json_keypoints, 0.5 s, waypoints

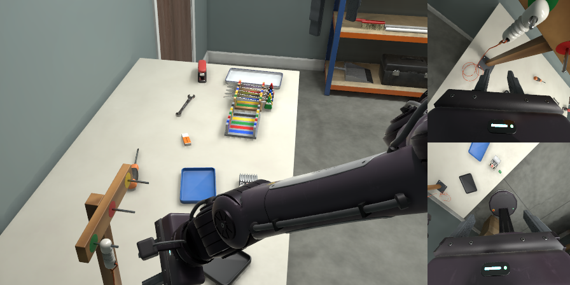R 373 48 1359, 0 0 -100, 0 -100 0, 110. L 339 546 1055, 60 27 -75, 78 -42 47, 39. Camera -90 779 1657, 61 -54 -58, -67 -75 0
{"right": {"points": [372.9, 48.1, 1479.1, 372.7, 113.0, 1359.0, 372.7, -17.0, 1359.1]}, "left": {"points": [267.2, 513.5, 1145.1, 362.2, 533.2, 1068.5, 316.4, 557.9, 1040.8]}}

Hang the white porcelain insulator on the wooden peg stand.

{"right": {"points": [373.0, 48.1, 1478.9, 373.0, 113.1, 1358.9, 373.0, -16.9, 1358.9]}, "left": {"points": [211.8, 525.8, 1141.0, 325.9, 547.3, 1098.7, 296.2, 596.2, 1084.5]}}
